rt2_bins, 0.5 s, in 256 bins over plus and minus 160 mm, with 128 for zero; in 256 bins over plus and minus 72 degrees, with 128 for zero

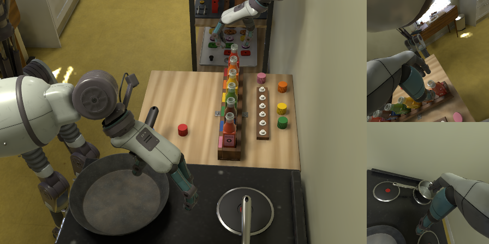R 805 -245 325, 0 0 -100, 100 0 0, 119, tips 21 -14 152, 30 130 154, 6 130 155. L 591 460 186, 0 1 -100, 89 45 0, 57, tips 21 -19 153, 34 -97 154, 9 -97 154. Base. Camera 1191 -673 1084, -42 56 -71, 83 55 -5

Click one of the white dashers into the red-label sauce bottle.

0 128 128 128 128 128 128 0 128 128 128 128 128 128 128 128 128 128 128 129 128 128 128 131 128 129 128 127 126 128 128 130 127 128 128 128
